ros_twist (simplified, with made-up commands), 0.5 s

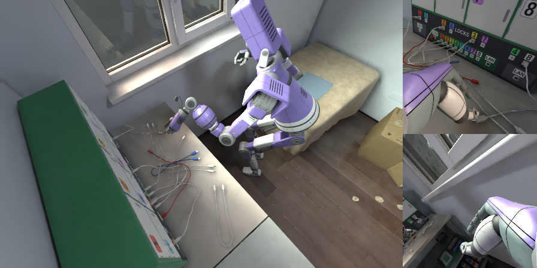R 278 -282 127, 22 91 -36, 97 -24 0, 13, tips 15 27 124, 15 66 125, 6 44 74, -10 41 66. L 599 324 73, 75 13 -65, 17 -98 0, 12, tips 15 -28 124, 15 -65 125, 6 -44 74, -10 -40 66. Base. Camera 135 865 1006, 22 -50 -84, -95 -29 -7

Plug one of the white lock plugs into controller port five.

right_twist: {linear: {x: 0.000, y: 0.000, z: 0.000}, angular: {x: 0.00, y: 0.00, z: 0.00}}
right_gripper: {position: 0.012}
right_thumb: {thumb_x: 0.000, thumb_y: 0.000, thumb_z: 0.000}
right_index: {index_x: 0.000, index_y: 0.000, index_z: 0.000}
right_middle: {middle_x: 0.000, middle_y: 0.000, middle_z: 0.000}
right_ring: {ring_x: 0.000, ring_y: 0.000, ring_z: 0.000}
left_twist: {linear: {x: 0.007, y: -0.013, z: -0.041}, angular: {x: 0.00, y: -0.02, z: 0.06}}
left_gripper: {position: 0.011}
left_thumb: {thumb_x: 0.000, thumb_y: 0.000, thumb_z: 0.000}
left_index: {index_x: 0.000, index_y: 0.000, index_z: 0.000}
left_middle: {middle_x: 0.000, middle_y: 0.000, middle_z: 0.000}
left_ring: {ring_x: 0.000, ring_y: 0.000, ring_z: 0.000}
cmd_vel: {linear: {x: 0.000, y: 0.000}, angular: {z: 0.000}}
